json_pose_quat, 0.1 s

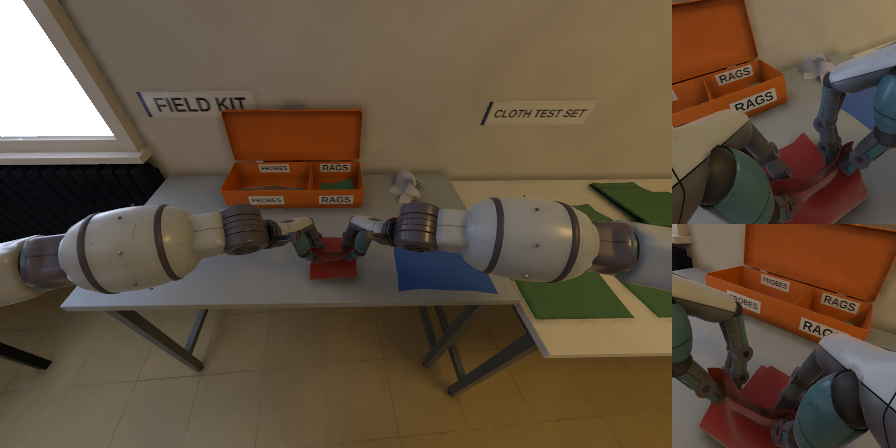R 616 -35 909, -9 37 -93, 97 23 0, 0, tips 22 50 151, 29 69 154, 6 70 154. L 612 58 906, -8 -37 -93, -98 20 1, 0, tips 22 -50 152, 31 -68 153, 6 -65 152. Base. Head 0 45. Camera 195 0 1448, 71 0 -71, 0 -100 0
{"right": {"position": [0.616, -0.035, 0.909], "rotation": [0.151, -0.611, -0.768, -0.120], "gripper": 0.000, "thumb": [0.022, 0.050, 0.151], "index": [0.029, 0.069, 0.154], "middle": [0.006, 0.070, 0.154]}, "left": {"position": [0.612, 0.058, 0.906], "rotation": [0.152, 0.620, -0.761, 0.119], "gripper": 0.000, "thumb": [0.022, -0.050, 0.152], "index": [0.031, -0.068, 0.153], "middle": [0.006, -0.065, 0.152]}, "base": [0.000, 0.000, 0.000], "head": [0.001, 0.786]}

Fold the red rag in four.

{"right": {"position": [0.632, -0.035, 0.908], "rotation": [0.191, -0.616, -0.759, -0.088], "thumb": [0.024, 0.068, 0.144], "index": [0.029, 0.057, 0.149], "middle": [0.006, 0.064, 0.151]}, "left": {"position": [0.627, 0.060, 0.906], "rotation": [0.189, 0.626, -0.752, 0.083], "thumb": [0.024, -0.068, 0.145], "index": [0.030, -0.056, 0.148], "middle": [0.006, -0.063, 0.151]}}
